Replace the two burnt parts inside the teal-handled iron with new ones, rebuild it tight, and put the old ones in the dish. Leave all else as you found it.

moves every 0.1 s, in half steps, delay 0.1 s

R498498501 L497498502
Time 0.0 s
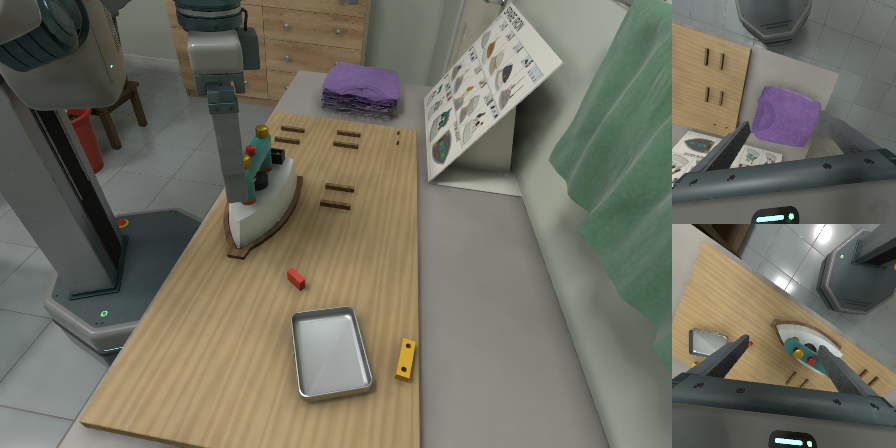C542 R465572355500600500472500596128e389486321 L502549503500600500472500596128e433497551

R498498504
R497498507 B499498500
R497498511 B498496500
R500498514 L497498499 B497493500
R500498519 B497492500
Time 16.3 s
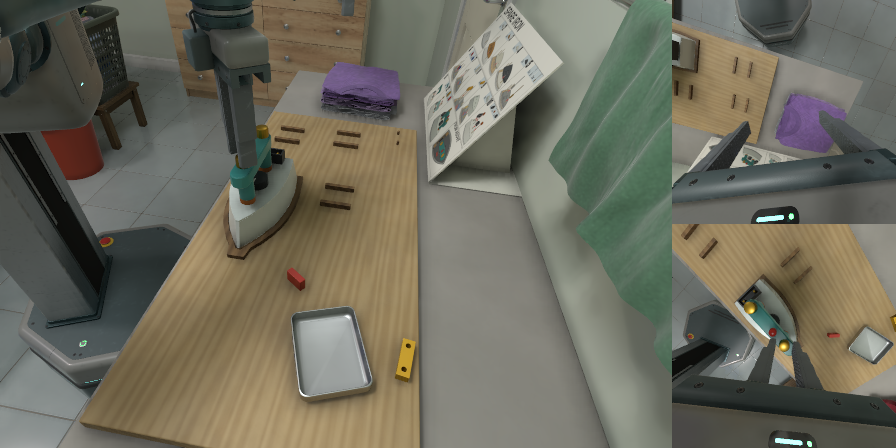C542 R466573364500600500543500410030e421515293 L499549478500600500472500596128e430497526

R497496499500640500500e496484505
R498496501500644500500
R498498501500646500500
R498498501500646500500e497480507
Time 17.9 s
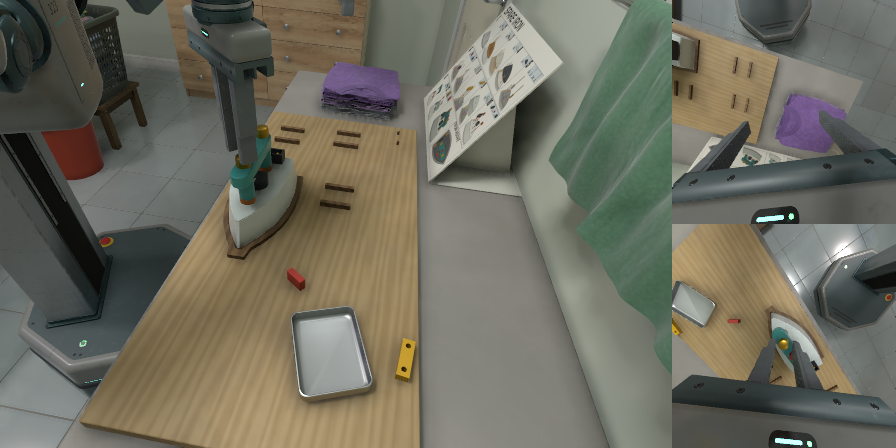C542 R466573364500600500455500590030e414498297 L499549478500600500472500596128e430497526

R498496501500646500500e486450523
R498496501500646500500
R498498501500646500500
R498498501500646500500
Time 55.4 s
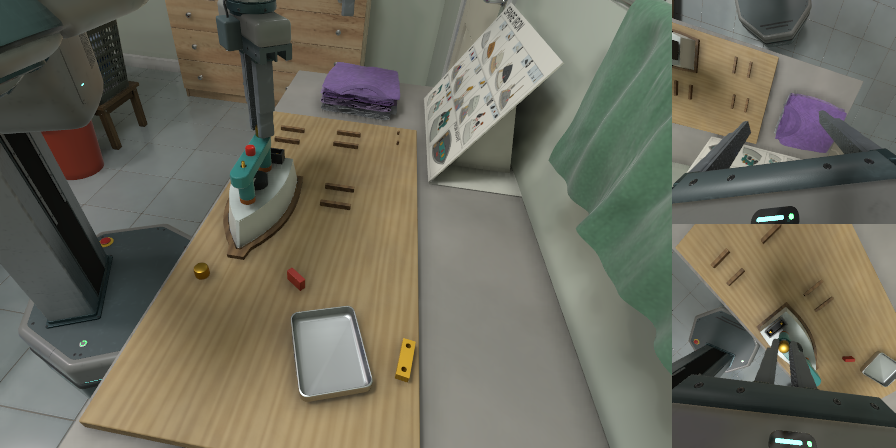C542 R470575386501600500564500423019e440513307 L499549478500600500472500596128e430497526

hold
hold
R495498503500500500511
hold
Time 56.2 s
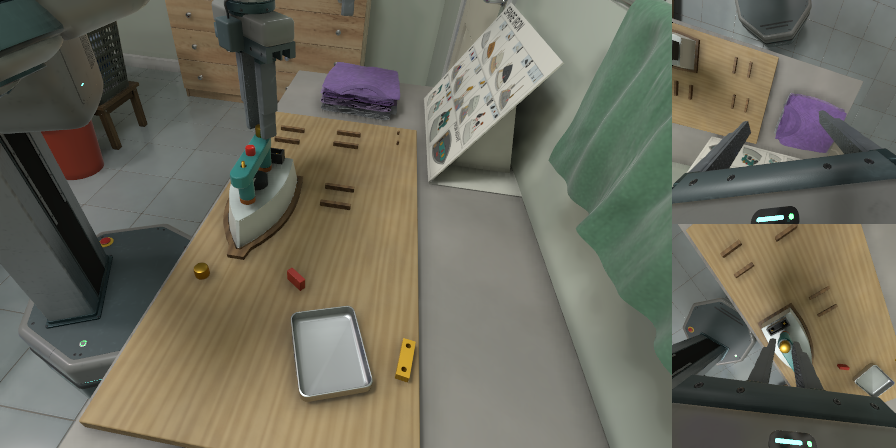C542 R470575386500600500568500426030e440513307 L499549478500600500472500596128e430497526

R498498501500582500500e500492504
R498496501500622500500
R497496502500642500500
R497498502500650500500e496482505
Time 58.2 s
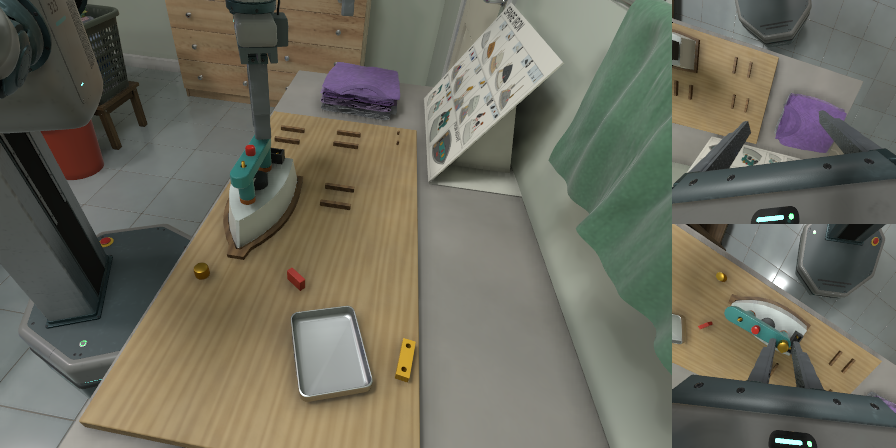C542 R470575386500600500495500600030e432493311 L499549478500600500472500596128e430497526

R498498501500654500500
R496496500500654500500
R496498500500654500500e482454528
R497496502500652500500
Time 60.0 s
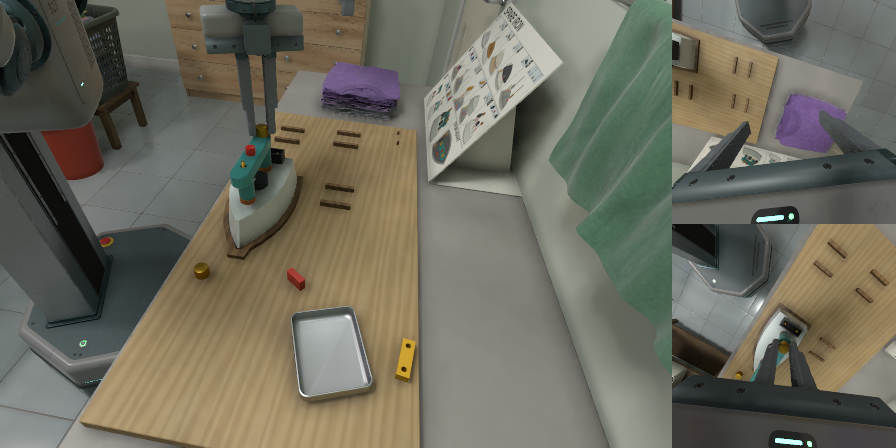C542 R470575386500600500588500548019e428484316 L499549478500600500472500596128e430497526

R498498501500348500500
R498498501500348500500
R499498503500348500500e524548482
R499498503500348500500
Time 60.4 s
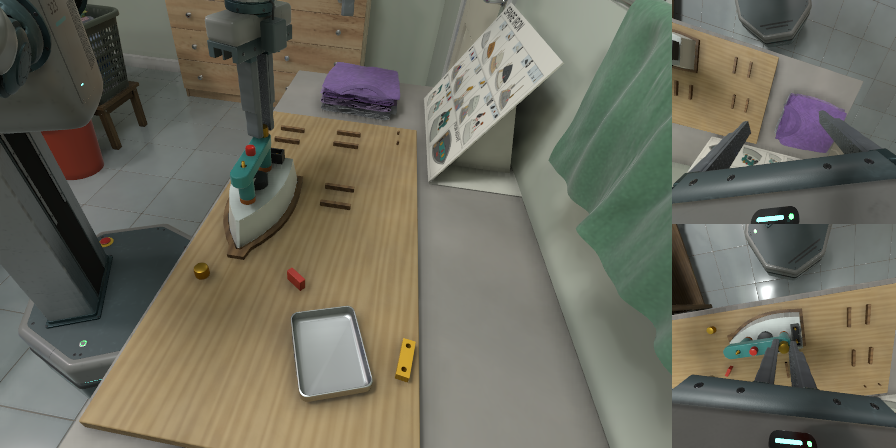C542 R470575386500600500525500597019e431492312 L499549478500600500472500596128e430497526

R499498503500348500500
R499498503500348500500e521540489
R500498504500348500500
R499498506500348500500
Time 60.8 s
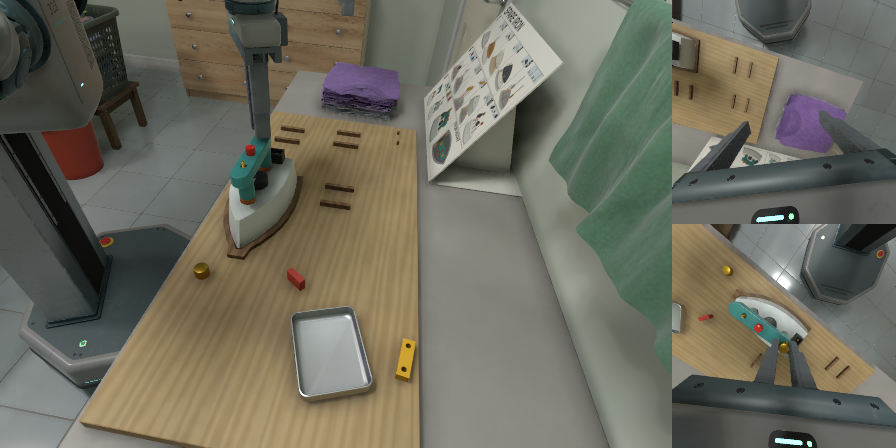C542 R470575386500600500446500584019e434498309 L499549478500600500472500596128e430497526

R499498506500346500500e517532494
R499498506500346500500
R499498506500346500500
R497498507502348499500e515532493
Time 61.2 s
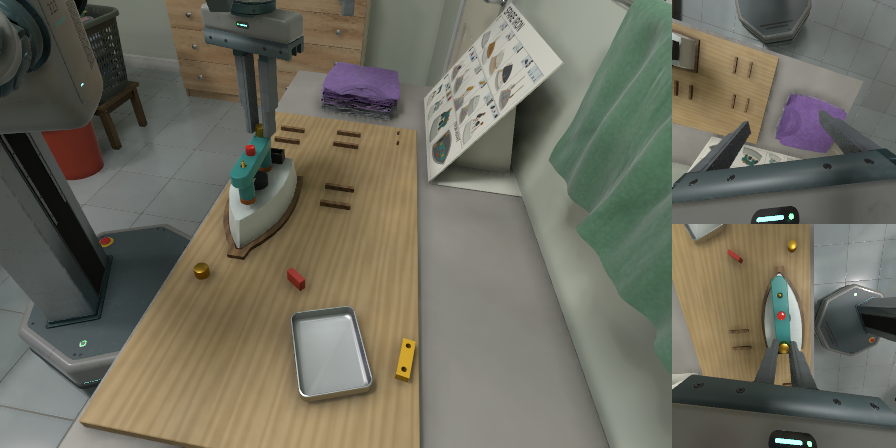C542 R470575385500600499401500517019e436503309 L499549478500600500472500596128e430497526

R497498507502348499500
R497498507503348501500
R497498507501346502500e514528496
R494498506501346502500
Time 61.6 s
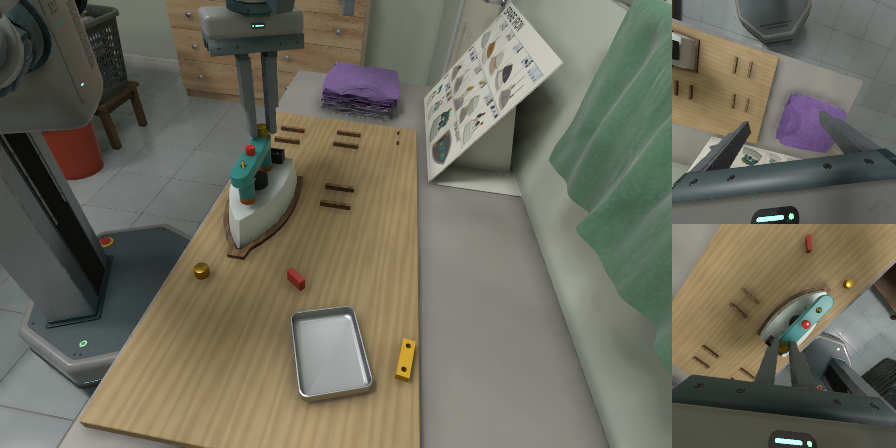C542 R470575386500600499421500439019e438507308 L499549478500600500472500596128e430497526

R494498506501348502500
R494498506501348502500e512526497
R494498506501348502500e513526499
R493498504501346502500e513526499
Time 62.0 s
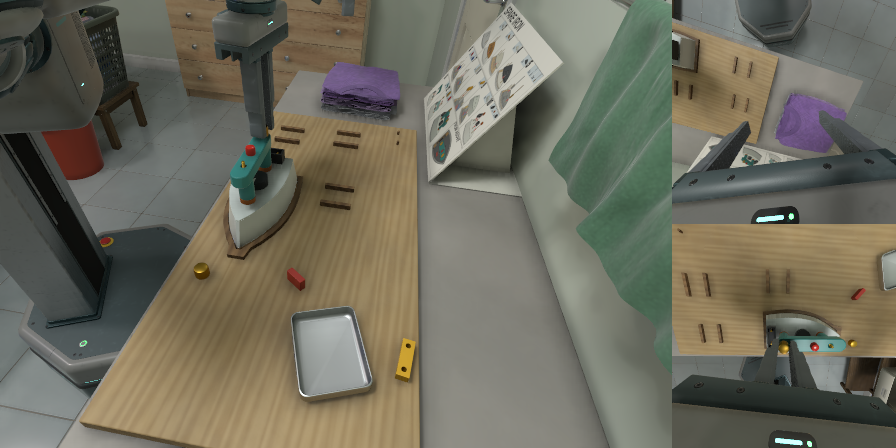C542 R470575386501600500492500400019e439511307 L499549478500600500472500596128e430497526

R493498504500350500500e512522500
R495498503500384500500
R495498503498430501500
hold
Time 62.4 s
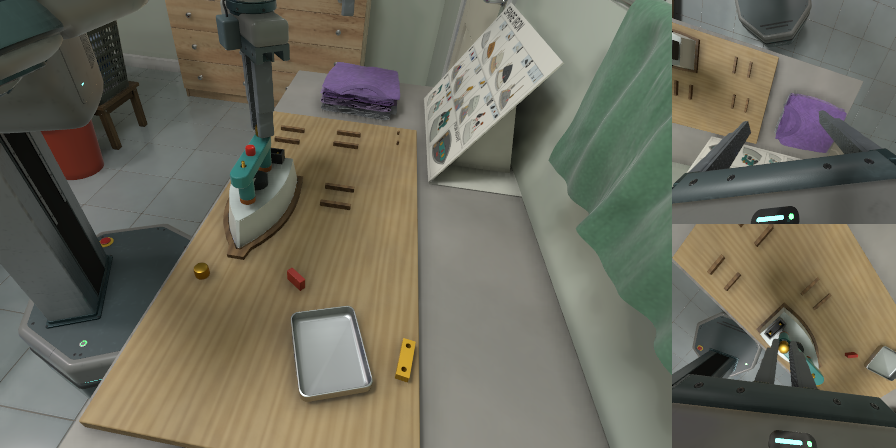C542 R470575386501600500562500421019e440513307 L499549478500600500472500596128e430496526

hold
hold
R494498501500500500500
hold
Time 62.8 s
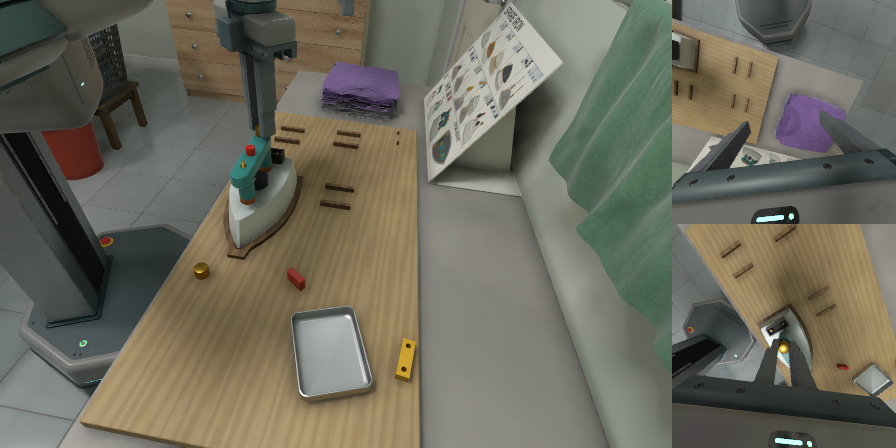C542 R470575386501600500568500426019e440513307 L499549478500600500472500596128e430497526

hold
R494498501500500500510
hold
hold
hold
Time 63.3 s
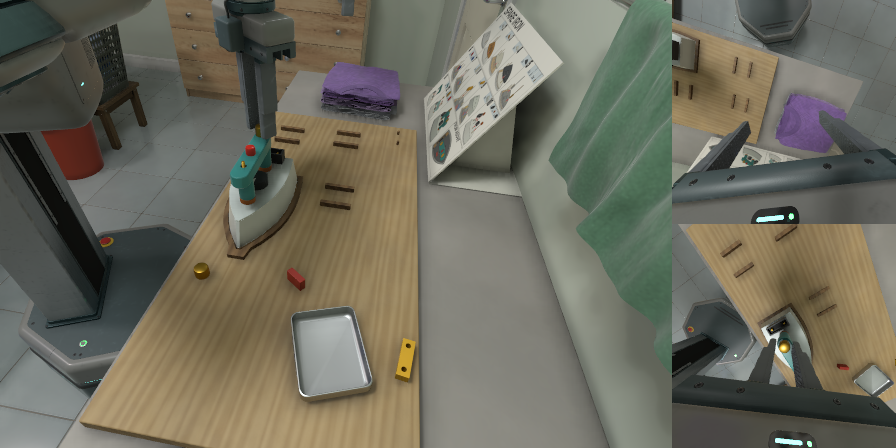C542 R470575386501600500568500427029e440513306 L499549478500600500472500596128e430497526

R499498503500518500500
R499498503500560500500
R498498501500604500500e499488506
R497496502500636500500
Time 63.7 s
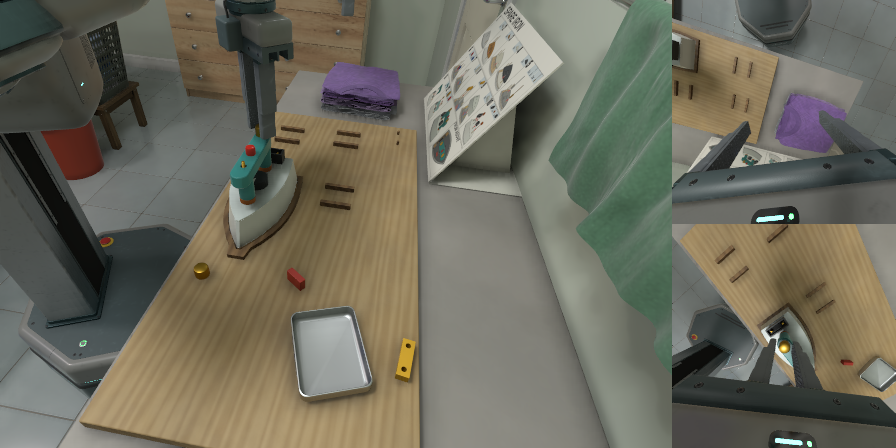C542 R470575386500600500549500413029e440512307 L499549478500600500472500596128e430497526

R497498502500648500500e496484505
R497498502500654500500
R498498501500654500500e496482505
R498496501500654500500
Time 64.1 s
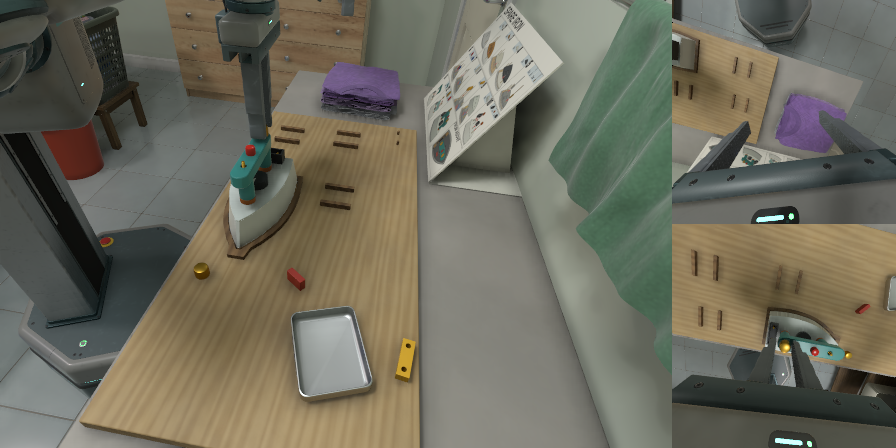C542 R470575386500600500460500408029e439509307 L499549478500600500472500596128e430497526

R498496501500654500500
R498498501500654500500e493478507
R498498501500654500500
R498498501500654500500e493478507
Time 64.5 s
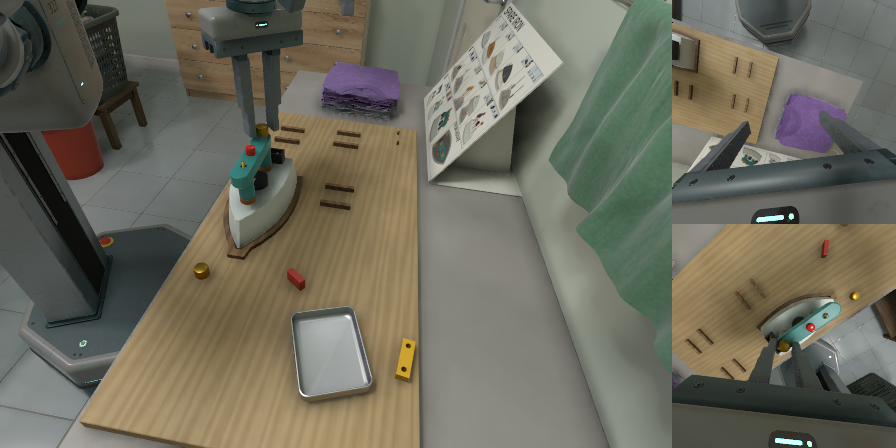C542 R470575386500600500409500458029e437505308 L499549478500600500472500596128e430497526

R497498502500654500500
R496496500500654500500e493476507
R497498502500654500500
R497498499500654500500
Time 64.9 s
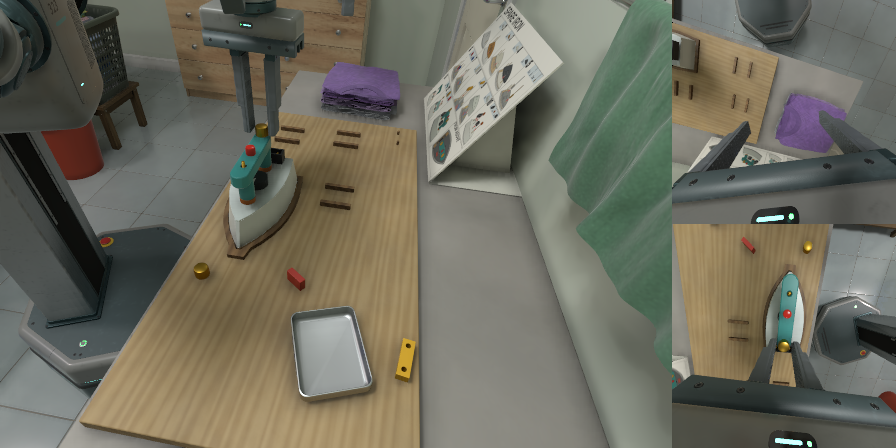C542 R470575386500600500408500540029e435501309 L499549478500600500472500596128e430497526

R498498501500654500500e491470512
R498496501500654500500
R497496502500654500500
R497498502500654500500e487464517
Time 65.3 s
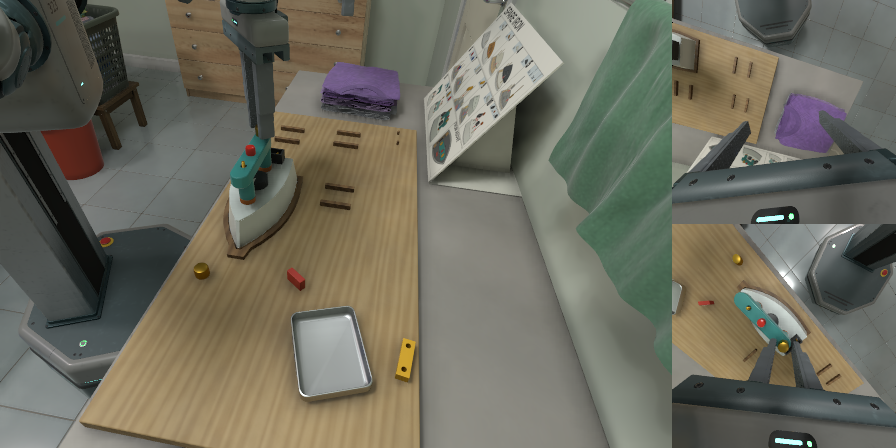C542 R470575386500600500468500595029e433496310 L499549478500600500472500596128e430497526

R497498502500654500500
R498498501500654500500e487462520
R498496501500654500500
R497496499500654500500e483454525
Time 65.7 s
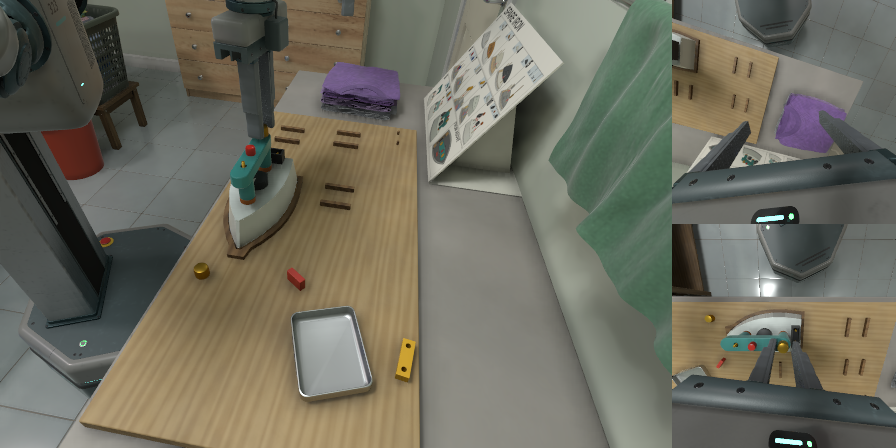C542 R470575386500600500549500587029e430489313 L499549478500600500472500596128e430497526

R497496499500636500500
R498498501500594500500
R498498501
hold
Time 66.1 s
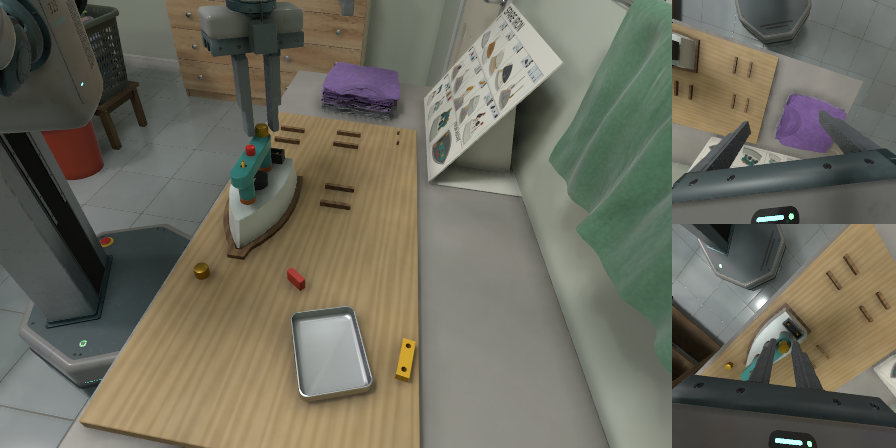C542 R470575386500600500589500545029e427484316 L499549478500600500472500596128e430497526

R498498501499506498471
hold
hold
hold
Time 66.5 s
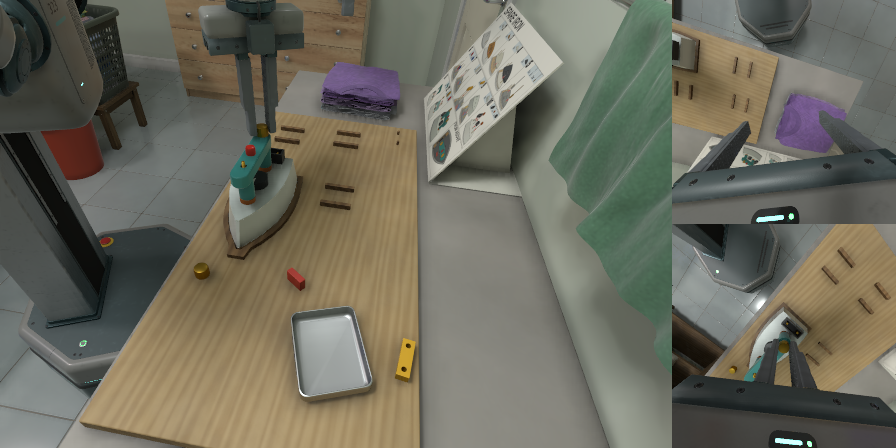C542 R470575386500600500591500542019e427483317 L499549478500600500472500596128e430497526

R497498502500482500500
R497498502500440500500
R497498502500396500500e522542479
R497498502500364500500
R497498502500350500500
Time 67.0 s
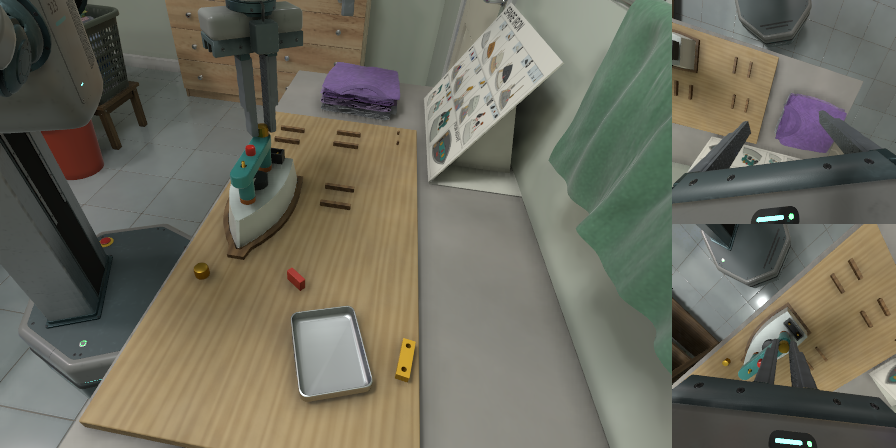C542 R470575386500600500572500569019e429488314 L499549478500600500472500596128e430497526

R498498504500346500500e525550480
R498498504500346500500
R498498504500346500500
R498498504500346500500e520542487
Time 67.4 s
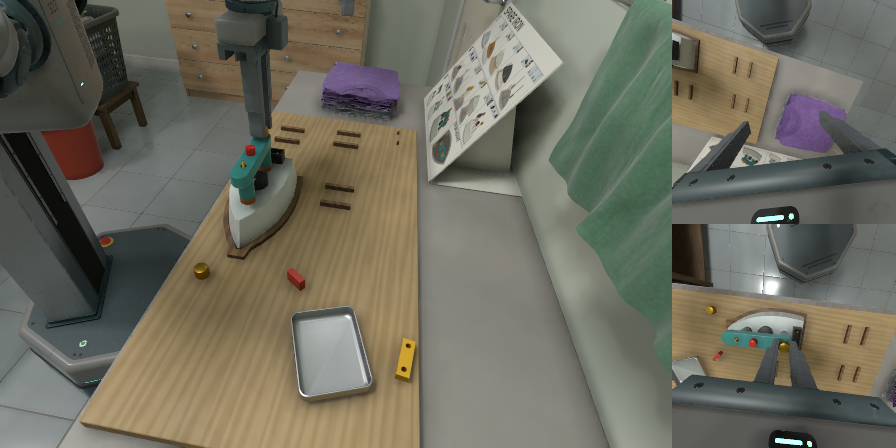C542 R470575386500600500498500600019e432495311 L499549478500600500472500596128e430497526

R498498504500346500500
R498498504500346500500
R498498504500346500500e518536491
R498498504500346500500
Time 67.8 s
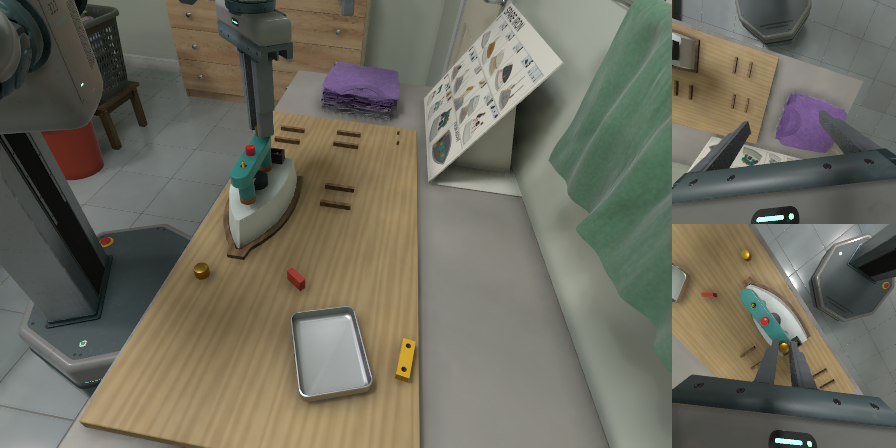C542 R470575386500600500418500557019e435500309 L499549478500600500472500596128e430497526

R498498504500346500500
R498498504500346500500e516530495
R496498505500346500500
R496498505500346500500
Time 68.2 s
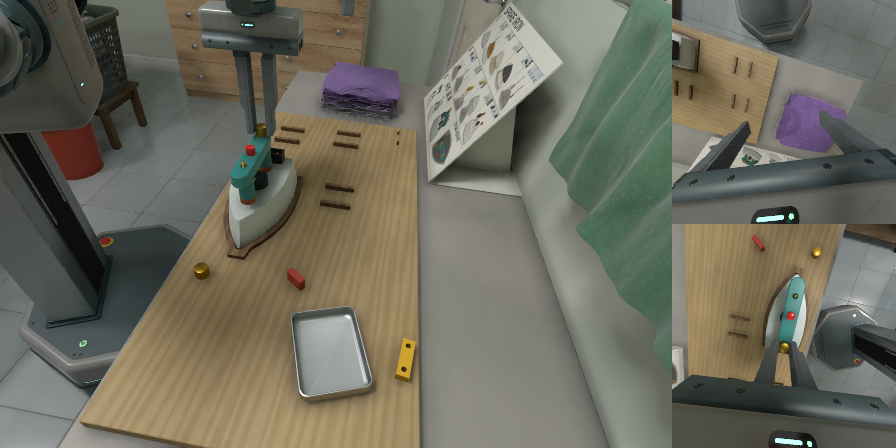C542 R470575386500600500401500488019e437505308 L499549478500600500472500596128e430497526

R496498505500346500500e514528496
R496498505500346500500
R496498505501346502500
R496498505501346502500e513526499
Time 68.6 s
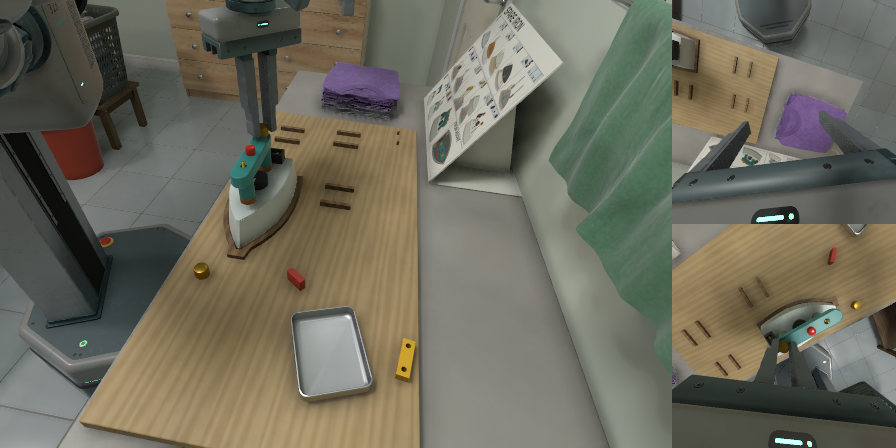C542 R470575386501600499442500418019e438508307 L499549478500600500472500596128e430496526

R496498505501344502500
R495498503500344500500e512526500
R495498503500346500500
R495498503500364500500
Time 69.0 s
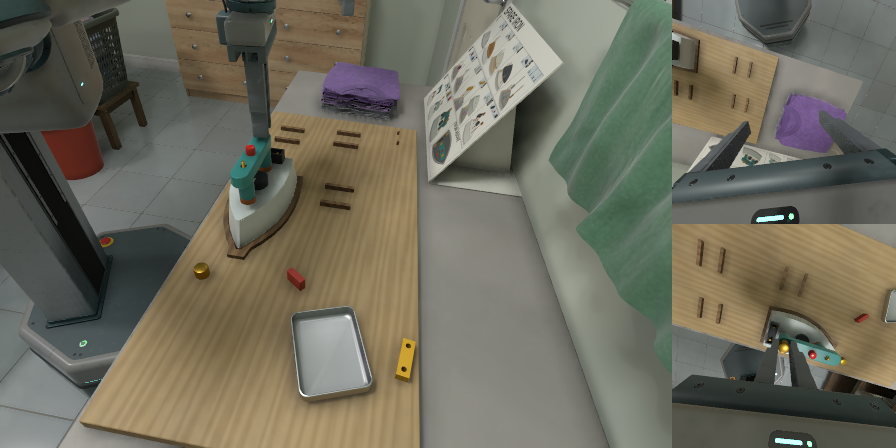C542 R470575386501600500522500403019e440512307 L499549478500600500472500596128e430497526

R495498503498406501500e510514501
hold
hold
R495498503500494500500
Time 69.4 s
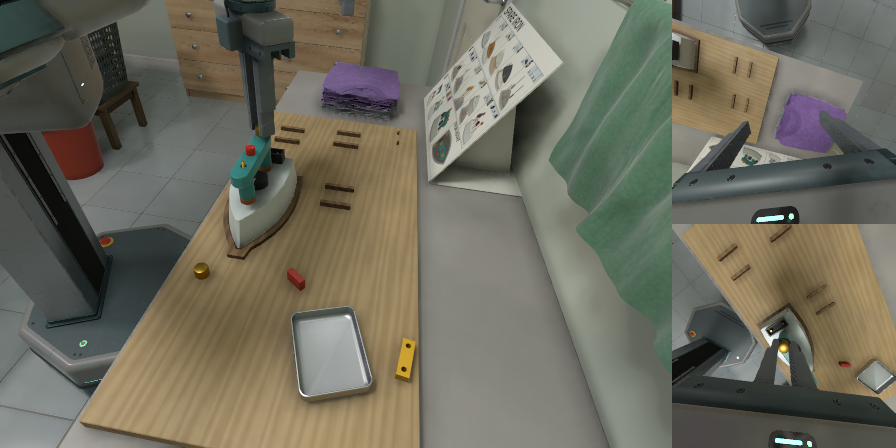C542 R470575386500600500567500426019e440513307 L499549478500600500472500596128e430497526

hold
hold
R497498502500502500510
hold
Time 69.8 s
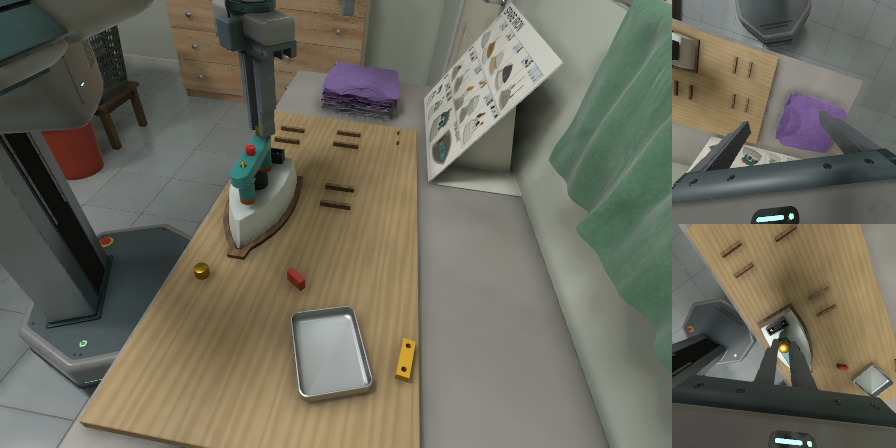C542 R470575386501600500568500427019e440514307 L499549478500600500472500596128e430497526

hold
R497498502
hold
R497498502500532500500
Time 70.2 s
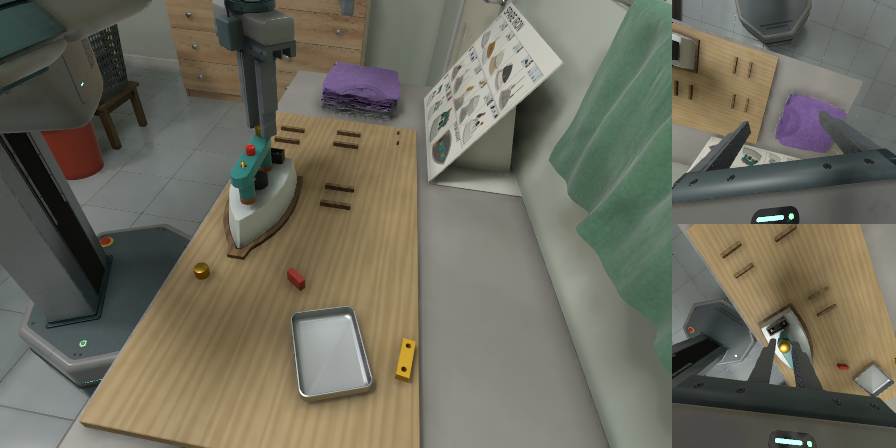C542 R470575386501600500567500426029e440513307 L499549478500600500472500596128e430497526

R497498502500574500500
R497498502500614500500e498486504
R498496501500634500500
R497498499500642500500
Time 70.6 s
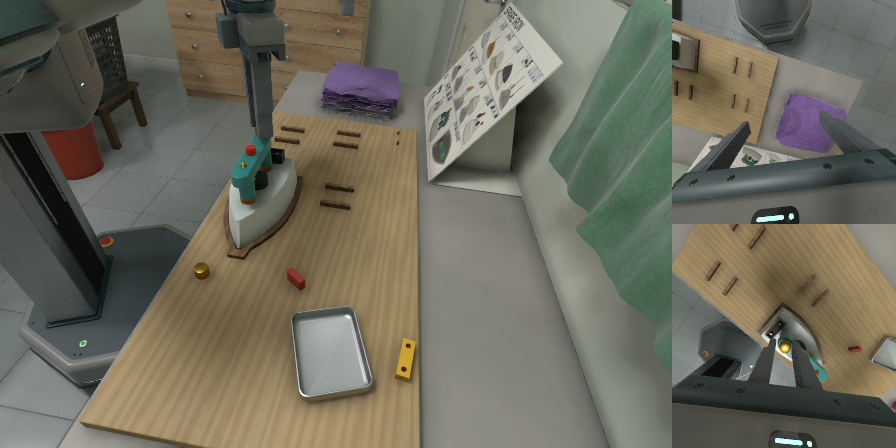C542 R470575386500600500516500401029e440511307 L499549478500600500472500596128e430497526

R498498501500646500500e495484503
R498498501500646500500
R498498501500646500500
R498496501500646500500e494480506
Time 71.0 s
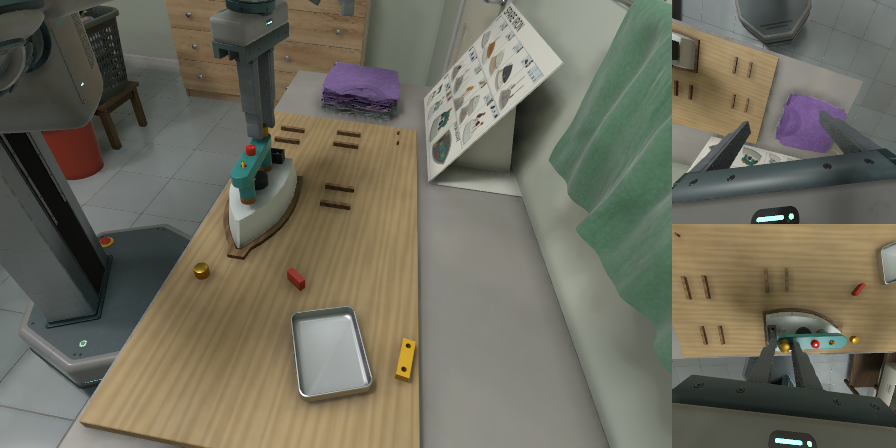C542 R470575386500600500449500414029e438508307 L499549478500600500472500596128e430497526

R497496502500648500500
R497496502500648500500
R498498501500646500500e493478507
R498498501500646500500
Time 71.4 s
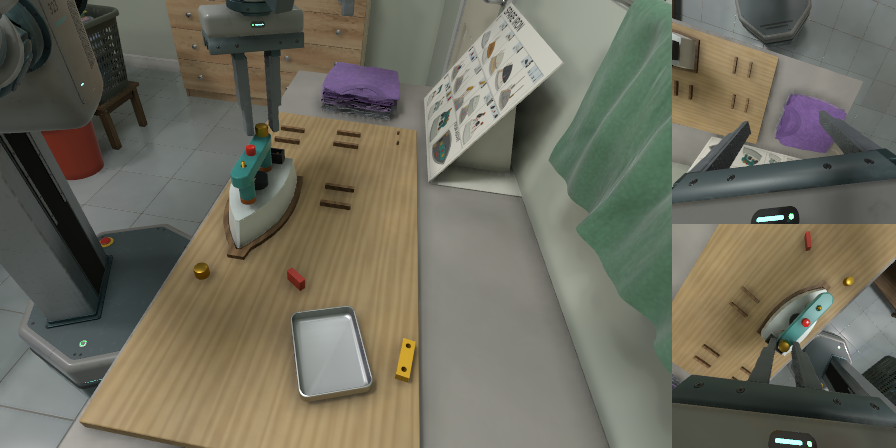C542 R470575386500600500403500476029e436504308 L499549478500600500472500596128e430497526

R498498501500646500500e495480508
R496498500500646500500
R497498502500646500500
R496498500500646500500e490472511
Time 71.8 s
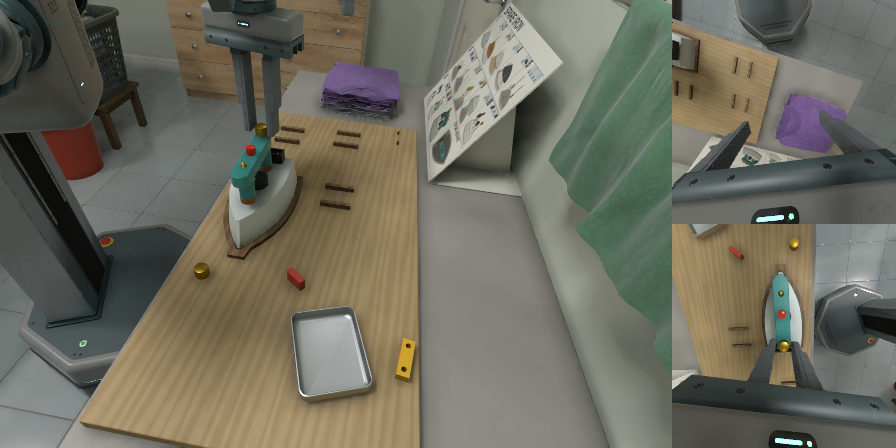C542 R470575386500600500415500552029e435501309 L499549478500600500472500596128e430496526

R498496501500646500500
R498496501500646500500e490470514
R498498501500646500500
R498498501500648500500e489466516
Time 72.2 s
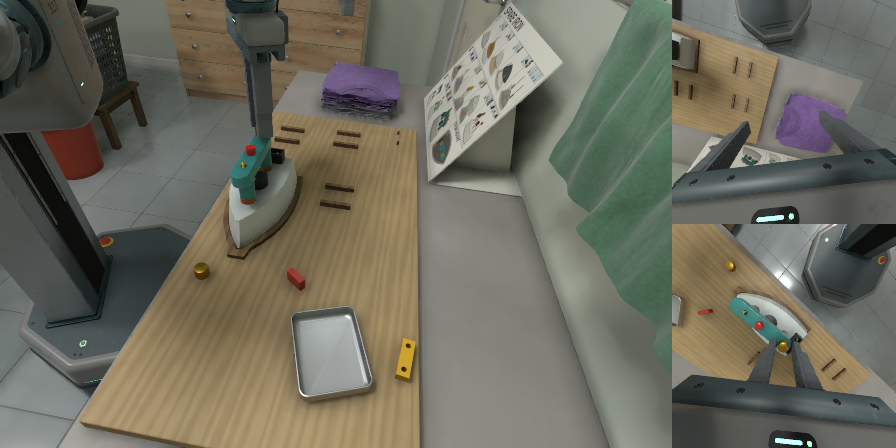C542 R470575386500600500477500597029e433496310 L499549478500600500472500596128e430497526

R498498501500648500500
R498498501500646500500
R497498502500644500500e485460521
R496498500500614500500
